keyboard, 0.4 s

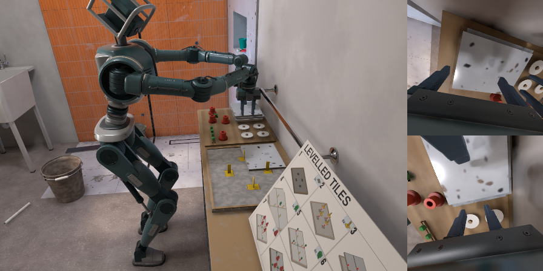R 189 563 1305, -1 100 0, 100 1 6, 40. L 181 556 1463, 3 99 -14, 10 -15 -98, 110. Base. Camera 635, -2 46 89, 100 5 0

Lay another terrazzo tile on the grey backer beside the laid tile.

R> d7 f15 w11 L> d9 f16 s9
